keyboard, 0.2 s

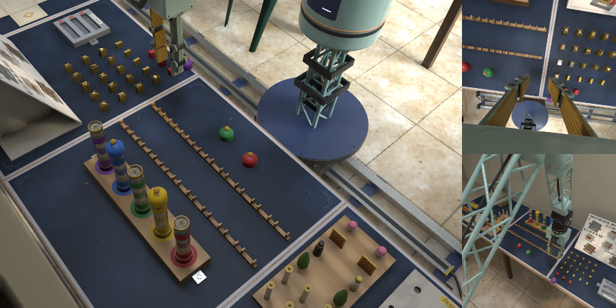R -122 763 883, 0 100 -2, -66 1 75, 55. Base. Camera 896, 4 79 61, 100 -5 0

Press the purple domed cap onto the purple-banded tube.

> d12 f14 w45
